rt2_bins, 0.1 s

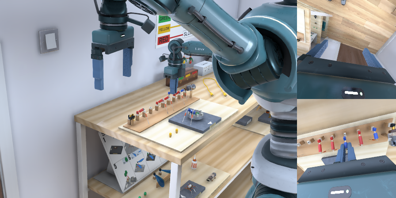R 520 -434 89, 0 0 -100, -12 -99 0, 9. L 371 265 372, 0 0 -100, 0 100 0, 110. Base. Camera -93 944 647, 44 -82 -37, -87 -49 3

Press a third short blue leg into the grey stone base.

0 123 129 134 128 128 145 255 128 128 128 128 128 128 0 128 128 128
